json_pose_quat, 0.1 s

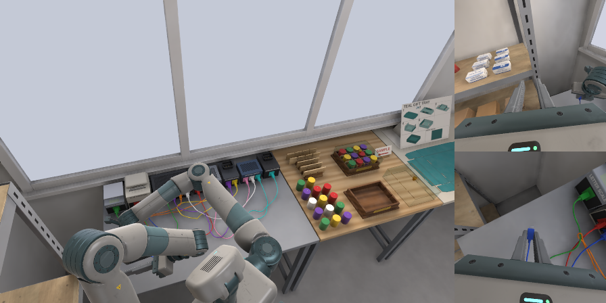R 651 29 68, 31 13 -94, 39 -92 0, 17. L 381 120 383, 58 68 -44, 74 -67 -6, 30. Base. Camera -119 228 1348, 45 -54 -71, -75 -66 3
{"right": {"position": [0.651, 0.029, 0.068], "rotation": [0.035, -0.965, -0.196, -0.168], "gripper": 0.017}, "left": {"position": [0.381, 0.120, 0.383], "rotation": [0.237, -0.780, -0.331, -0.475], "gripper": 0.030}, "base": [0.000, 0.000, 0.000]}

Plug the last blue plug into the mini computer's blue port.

{"right": {"position": [0.656, -0.017, 0.101], "rotation": [0.014, -0.980, -0.091, -0.173], "gripper": 0.000}, "left": {"position": [0.380, 0.120, 0.383]}}
